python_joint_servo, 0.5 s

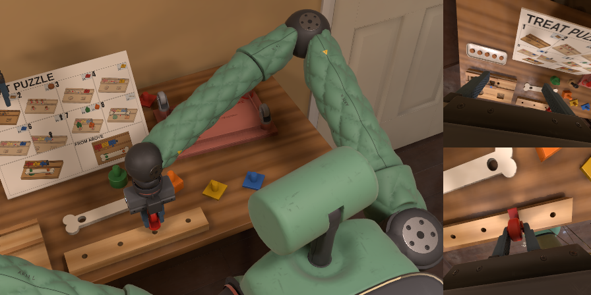R joints 114 8 -98 120 -72 74 -70, 466 198 75, 0 0 -100, -5 -100 0, 27. L joints 137 55 -123 87 114 -99 26, 778 492 308, 0 0 -100, 0 -100 0, 110. Torso joints 499. Camera -410 417 1231, 63 -29 -71, -43 -90 -1
right.servo_j([1.983, 0.135, -1.719, 2.088, -1.261, 1.300, -1.214])
right.gripper.move(0.027)
left.servo_j([2.397, 0.967, -2.146, 1.517, 1.993, -1.728, 0.452])
left.gripper.move(0.110)
torso.move(0.499)

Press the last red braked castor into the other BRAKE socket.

right.servo_j([2.018, 0.278, -1.689, 2.079, -1.197, 1.375, -1.356])
right.gripper.move(0.017)
